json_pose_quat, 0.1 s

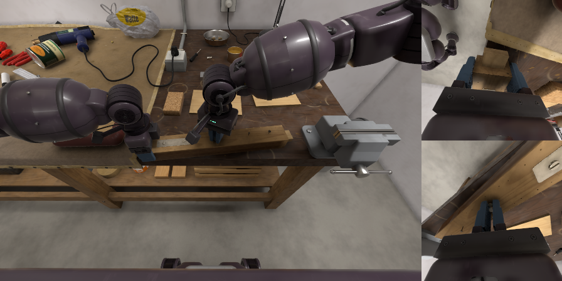R 546 -17 60, 0 0 -100, 42 91 0, 9. L 520 189 30, 0 -1 -100, 99 12 0, 60. Camera 232 0 455, 60 0 -80, 0 -100 0
{"right": {"position": [0.546, -0.017, 0.060], "rotation": [0.001, 0.217, 0.976, -0.001], "gripper": 0.009}, "left": {"position": [0.520, 0.189, 0.030], "rotation": [0.005, 0.663, 0.749, -0.002], "gripper": 0.060}}

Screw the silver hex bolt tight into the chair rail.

{"right": {"position": [0.545, -0.016, 0.060], "rotation": [0.001, 0.463, 0.886, -0.001], "gripper": 0.000}, "left": {"position": [0.520, 0.189, 0.031], "rotation": [0.005, 0.661, 0.750, -0.001], "gripper": 0.050}}
